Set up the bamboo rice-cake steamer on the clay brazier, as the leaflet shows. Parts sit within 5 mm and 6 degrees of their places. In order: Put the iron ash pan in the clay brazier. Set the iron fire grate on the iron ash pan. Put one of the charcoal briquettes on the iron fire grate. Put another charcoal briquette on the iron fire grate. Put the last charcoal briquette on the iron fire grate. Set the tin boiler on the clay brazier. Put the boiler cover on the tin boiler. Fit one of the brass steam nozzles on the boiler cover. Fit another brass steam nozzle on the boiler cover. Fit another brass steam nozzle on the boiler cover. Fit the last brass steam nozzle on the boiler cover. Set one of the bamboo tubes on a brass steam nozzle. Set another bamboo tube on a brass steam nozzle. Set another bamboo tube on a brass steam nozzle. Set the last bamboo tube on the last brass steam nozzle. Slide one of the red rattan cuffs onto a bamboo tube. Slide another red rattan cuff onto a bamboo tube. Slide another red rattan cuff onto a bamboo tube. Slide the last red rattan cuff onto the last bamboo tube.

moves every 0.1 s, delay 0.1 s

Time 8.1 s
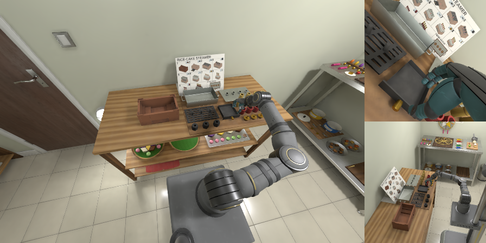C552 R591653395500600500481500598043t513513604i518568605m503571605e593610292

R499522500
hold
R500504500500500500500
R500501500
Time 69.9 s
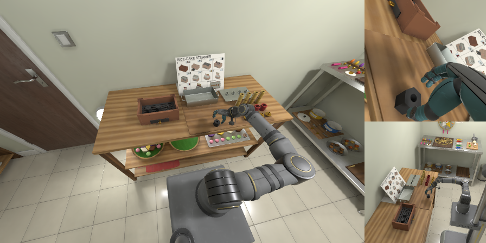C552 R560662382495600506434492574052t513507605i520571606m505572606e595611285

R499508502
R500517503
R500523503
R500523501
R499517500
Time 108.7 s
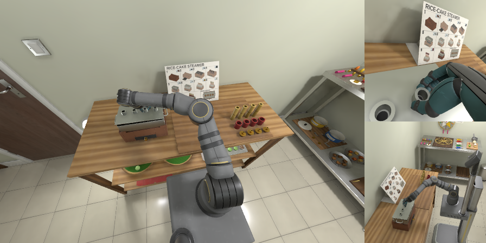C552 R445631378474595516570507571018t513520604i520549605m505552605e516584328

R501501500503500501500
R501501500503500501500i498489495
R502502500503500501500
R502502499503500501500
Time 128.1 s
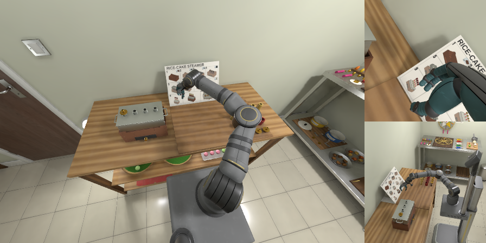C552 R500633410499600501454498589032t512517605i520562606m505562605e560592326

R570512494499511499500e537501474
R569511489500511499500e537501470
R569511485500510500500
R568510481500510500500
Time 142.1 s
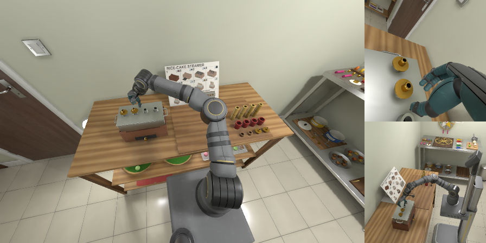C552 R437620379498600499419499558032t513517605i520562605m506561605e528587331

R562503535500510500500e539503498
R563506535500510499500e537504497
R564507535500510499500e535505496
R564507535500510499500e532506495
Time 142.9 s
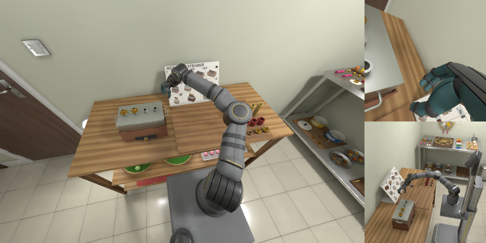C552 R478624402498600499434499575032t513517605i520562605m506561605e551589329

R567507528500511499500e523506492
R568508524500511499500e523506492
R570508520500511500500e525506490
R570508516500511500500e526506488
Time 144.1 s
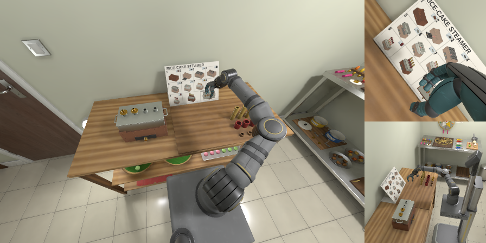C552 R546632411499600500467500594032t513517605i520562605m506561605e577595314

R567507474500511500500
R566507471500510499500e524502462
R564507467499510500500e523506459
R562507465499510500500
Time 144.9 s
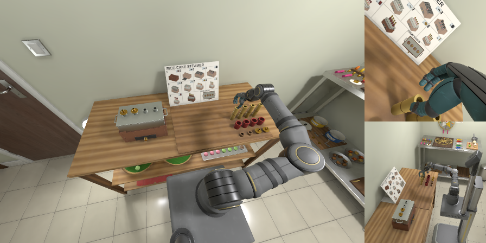C552 R589637390499600500489500599032t513517605i520562605m506561605e592597288

R560515463499509500500
R559518463499509500500
R558522464499509499500
R555527466500509499500e504517476
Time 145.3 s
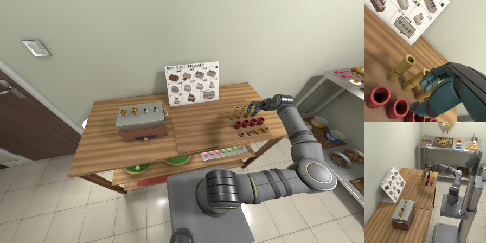C552 R608642378499600500499500600032t513517605i520562605m506561605e595600277

R550534470500508499500
R542540474500507500500
R529540482500505500500
R517536489
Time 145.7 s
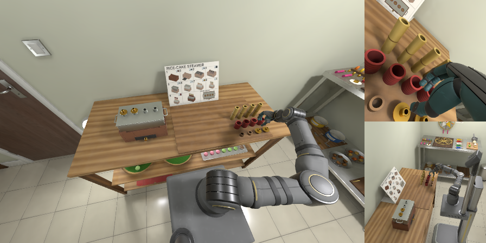C552 R624653368500600500508500600032t513517605i520562605m506561605e596606269

R507524496
hold
hold
hold
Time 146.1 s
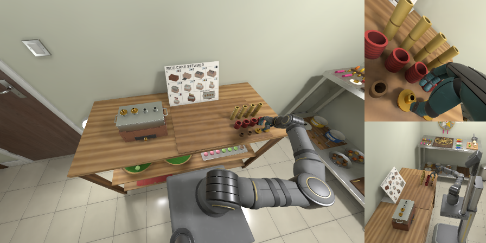C552 R627661366500600500510500600032t513517605i520562605m506561605e596610268

hold
hold
hold
R499500500
R498500501
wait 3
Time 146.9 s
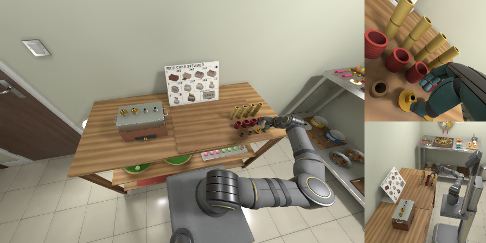C552 R627661366500600500510500600032t513517605i520562605m506561605e596610268

hold
R499507499
R499514499e501509498
R499520499e500511499
R499519500e500511500
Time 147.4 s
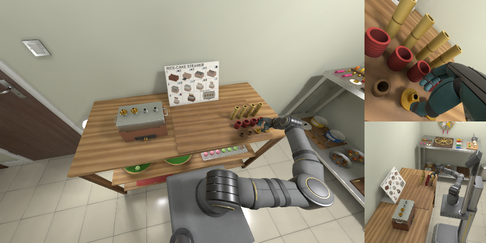C552 R627664366500600500510500600032t513517605i520562605m506561605e596611268

R499514500
hold
hold
hold
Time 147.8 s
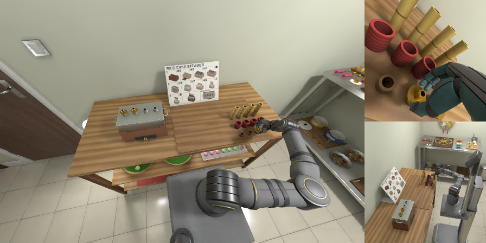C552 R627668366500600500510500600032t513517605i520562605m506561605e596614268

hold
Rt500504499i500498500m500497500
Rt500506500i500496500m500495500
hold
Rt500504500i500496500m500495500
Rt500505500i500496500m500495500
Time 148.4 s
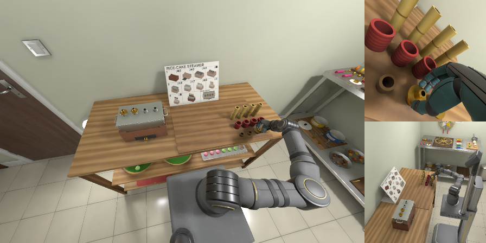C552 R627668366500600500510500600024t513521605i520559605m506557605e596614268

Ri500496500m500495500
Rt500504500i500496500m500495500
Rt500504500i500496500m500495500
Rt500505500i500496500m499500500
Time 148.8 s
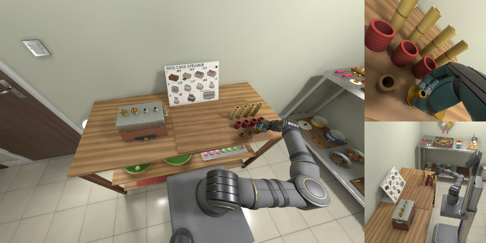C552 R627668366500600500510500600015t513526605i520554605m506552605e596614268

Rt500500499i500496501
Rt500499499i500496500m500501499
Rt500503499i500500499m500498499
Rt500509499i499499499m500496499
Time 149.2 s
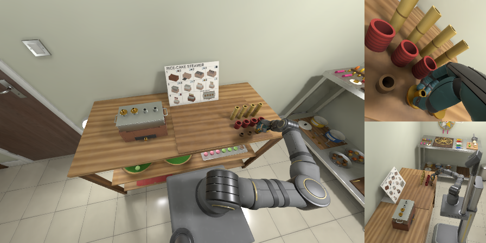C552 R627668366500600500510500600013t513526604i520551606m505552605e596614268

Rt501512498i499499499m500495499
R500498501t501510498i499497499
R499489501t500508498m500495498
R499478501
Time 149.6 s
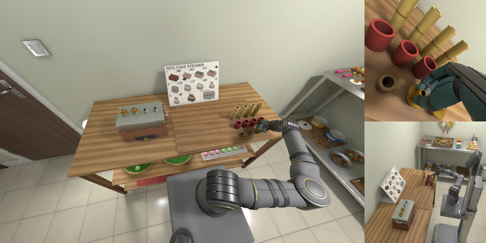C552 R627668366500600500510500600010t513529605i520552605m505552606e596614268

R496464503
R492454506500499500500e499480501
R481448512500497500500t500509497i499496499m500494498e499478506
R470447519500495500500t501510496m500494497e498477511
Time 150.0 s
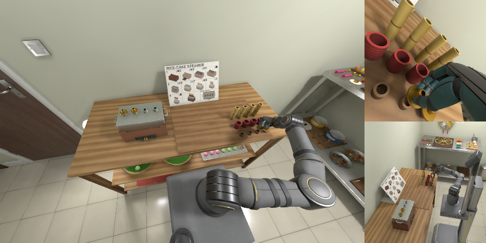C552 R626659366500600500510500600010t513529605i520551605m505551605e596609268

R458452526500493500500t501511496i499495498e497476516
R450459531500491500500m499493497e496478521
R445467535499490500500e496484528
R442474537500490500500
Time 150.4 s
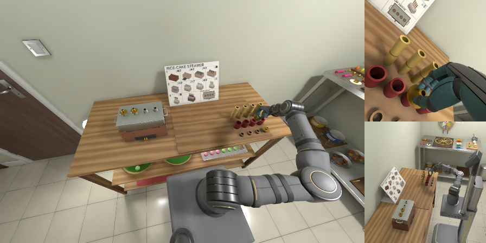C552 R614643374500600500503500600010t513529604i520551605m506551605e596601272

R441480537500490500500
R440483538500490500500
R439486538500489500500
R438489538500489500500e487494540
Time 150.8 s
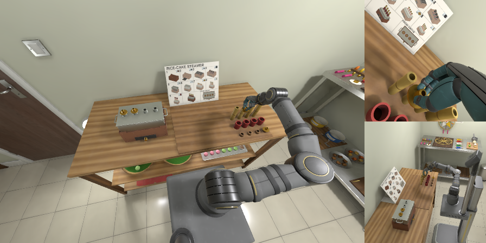C552 R596635386500600500491500600010t513529604i520551605m505551605e594597282

R437491537500489500500e485497540
R436491535500489500500
R435491532500489500500
R434491529501489501500
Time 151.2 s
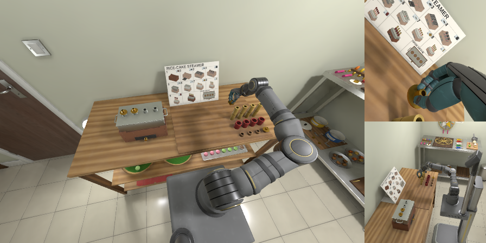C552 R575632398500600499479501598010t513529604i520551605m505551605e589595296

R432491525501488501500t499511497e478498535
R431491521501488500500e477500533
R429492516500488500500e475498531
R429491512500488500500e474496528
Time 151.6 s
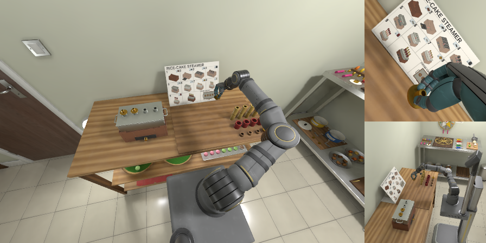C552 R554629407500600500466500594010t513529605i519551605m505551605e582594308

R428491506500488500500e475496524
R428491501500488501500
R428491496500488501500
R429491491500488501500
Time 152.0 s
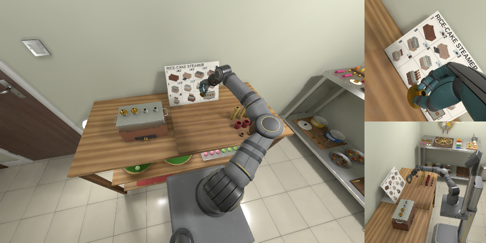C552 R530626410500600499454500589010t512529605i519551605m505551605e573592316

R430491486500488500500e477493514
R430491482500488500500e478494512
R432491478500488500500e479494510
R433491474500488500500e479493509
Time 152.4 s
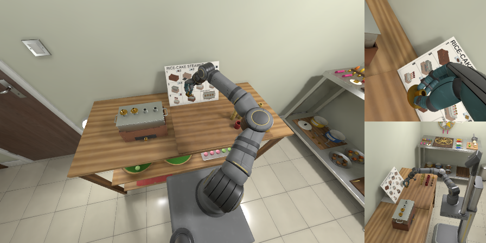C552 R507624406500600499442500582010t512529605i519551605m505551605e566590321

R434492471500489500500e478493509
R434492469500489501500
R435492469500489501500
R436492468500489501500
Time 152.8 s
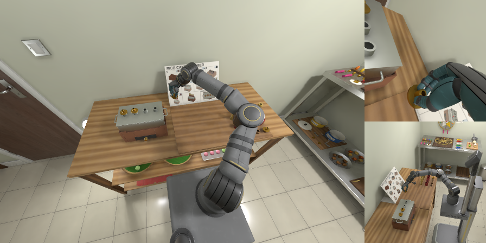C552 R485621397500600499432500573010t512529605i519551605m505551605e558588325

R436492468500489500500e468495509
R436492468500489500500e465497509
R437492469500489500500i500496499e462498509
R441494471500490501500e463498507
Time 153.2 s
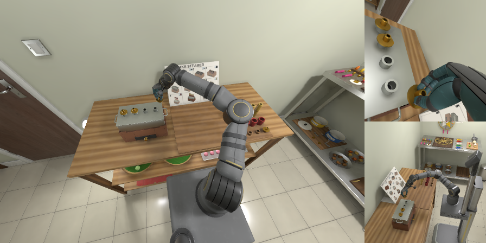C552 R463619387500600499423500564010t512529605i519551605m505551605e548585328

R451500476500492501500e469500505
R464505482500494501500
R479506490
hold
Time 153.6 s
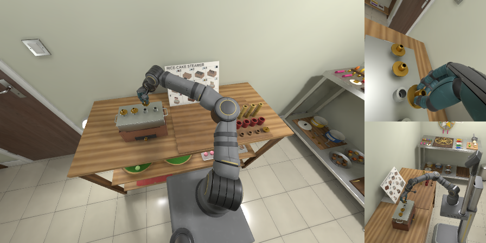C552 R446618379500600499417500556009t512529605i520551605m505551605e538585330

hold
hold
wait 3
R502499499
hold
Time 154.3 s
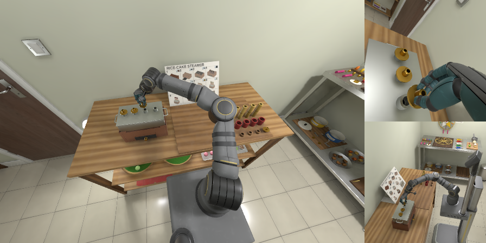C552 R444619378499600499417500555009t512529605i520550605m505551605e536585330

hold
hold
hold
R501504499500500499500
R501508499500500498500
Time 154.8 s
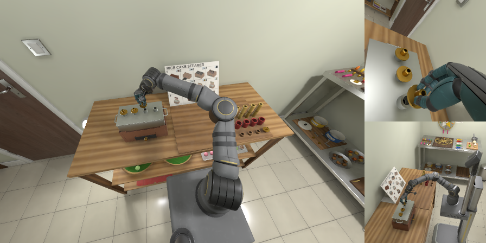C552 R444619378499600499417500555009t512529605i520550605m505551605e536585330

R501512499t501510496m500492496
R501513499
R501516500
R501517500
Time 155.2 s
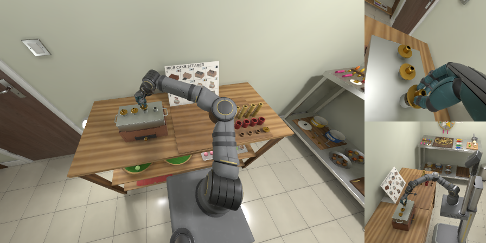C552 R444623377501600499417501555009t513529604i520550605m505551605e536585330

R501513500
hold
hold
hold
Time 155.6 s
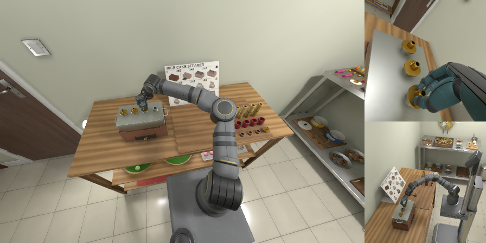C552 R444627377501600499417501555009t513528604i520550605m505551605e537587330

hold
Rt500506499i500498500m500497499
Rt500501500i500501500m500500501
Rt500499500m500501500
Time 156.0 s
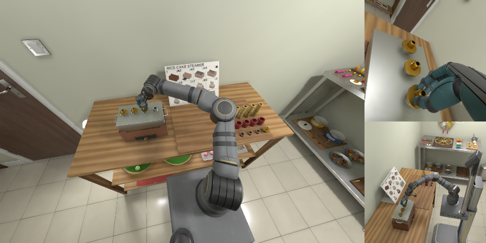C552 R444627377501600499417501555010t513528604i520550605m505550605e537587330

Rt500499500i500502500m500502500
Rt500498499i500502500m500502499
Rt500497500i500503500m500503500
Rt500491500i500509500m500508500
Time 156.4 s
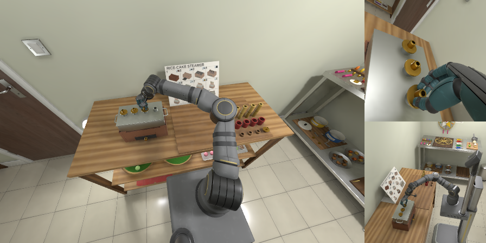C552 R444627377501600499417501555014t513526604i520553605m505553605e537587330

Rm500508500
hold
hold
hold
hold
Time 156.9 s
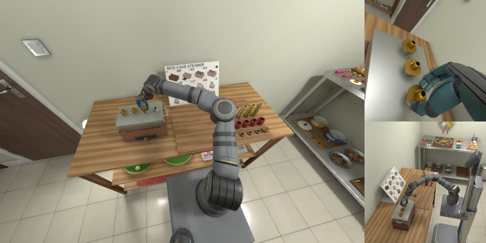C552 R444627377501600499417501555031t513517605i520561605m505561605e537587330

R502493501
R503482501e500498499
R514475507500502500500
R531476515500504500500
R548484524500507500500
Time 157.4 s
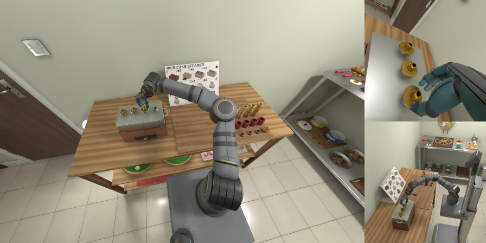C552 R445623378501600499417501556031t513517605i520561605m505561605e537586330

R558493529500508500500e535501494
R563501531500509500500e536505494
R564505532500509500500e535507493
R565506533500510500500e532507492
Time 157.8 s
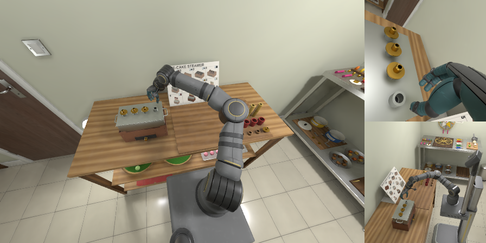C552 R462620386501600499422501562031t513517605i520561605m505561605e547586328

R565506532500510500500e530507491
R565507532500510500500e527509492
R565507532500510500500e524509492
R565507532500510500500e520509493
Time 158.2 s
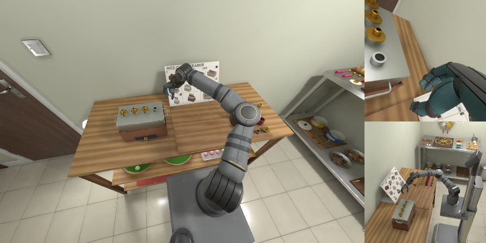C552 R483622397500600499429501570031t513517605i520561605m505561605e558588325

R565507531500510500500e518510494
R566507529500510499500
R567507527500510499500
R568507523500510499500
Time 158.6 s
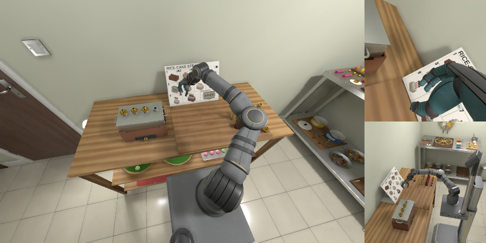C552 R504624407500600499437501578031t513517605i520561605m505561605e564591323

R569507520501510500500e516509492
R570508515501511500500e518510491
R571509512500511500500e517510490
R571508507500511500500e518507488
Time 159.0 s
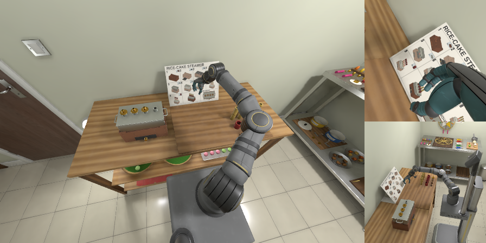C552 R527627414500600499447501585031t513517605i520561605m505561605e569594321

R571508503500511500500e518506486
R571508498500512500500e520507483
R571508493500512499500
R571508488500512499500
